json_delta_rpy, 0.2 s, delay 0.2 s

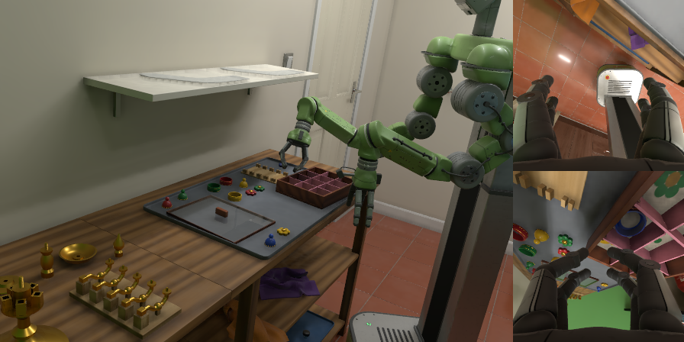R 570 -128 97, 19 48 -86, -98 8 -17, 26, tips 18 -21 146, 18 21 146, -18 20 146, -18 -20 146. L 363 218 86, 0 0 -100, 0 -100 0, 126, tips 18 74 147, 18 -74 147, -18 -74 147, -18 74 147. Base. Camera 688 1586 657, 1 -95 -33, -99 -4 11

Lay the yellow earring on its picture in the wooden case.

{"right": {"position": {"x": 15.3, "y": 1.7, "z": -0.2}, "rotation": {"roll": 0.4, "pitch": 0.8, "yaw": -7.6}, "grip": 0.21}}
